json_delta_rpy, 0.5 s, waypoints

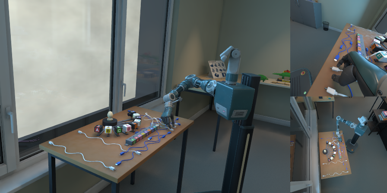R 355 -203 31, -27 29 -92, 74 67 -1, 17, tips 19 25 125, 17 69 126, 7 43 69, -10 41 60, -21 39 55. Base. Camera 1023 1411 714, -26 -93 -26, -97 25 7

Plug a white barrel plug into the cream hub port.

{"arm": {"position": {"x": 23.4, "y": -24.6, "z": 30.0}, "rotation": {"roll": 16.7, "pitch": 14.0, "yaw": 2.0}, "thumb": {"thumb_x": -3.0, "thumb_y": 0.6, "thumb_z": 0.0}, "index": {"index_x": -0.7, "index_y": -0.1, "index_z": 0.1}, "middle": {"middle_x": -0.2, "middle_y": -0.1, "middle_z": 4.9}, "ring": {"ring_x": -0.3, "ring_y": -0.4, "ring_z": 5.9}, "little": {"little_x": -0.3, "little_y": 0.0, "little_z": 4.7}}}
